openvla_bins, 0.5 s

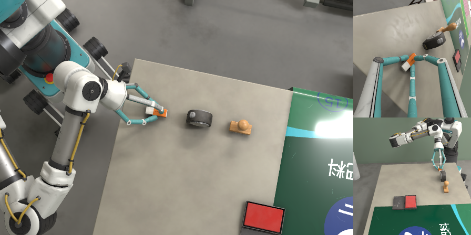R -56 -18 1297, 68 26 69, 19 84 -50, 20, tips 0 -18 199, 11 6 198, -15 11 199. Camera 1292, 1 -17 -98

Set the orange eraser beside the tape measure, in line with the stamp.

126 127 125 128 128 128 52 128 121 128 136 133 128 122 131 128
